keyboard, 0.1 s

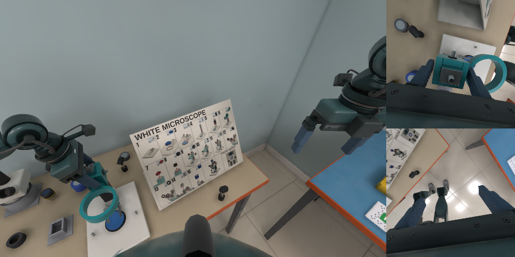R 305 281 249, -1 100 0, 100 1 -2, 110. L -303 424 268, 22 97 13, 48 0 -87, 66. Base. Camera 611, 0 66 75, 100 0 0

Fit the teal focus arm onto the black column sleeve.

L> z3
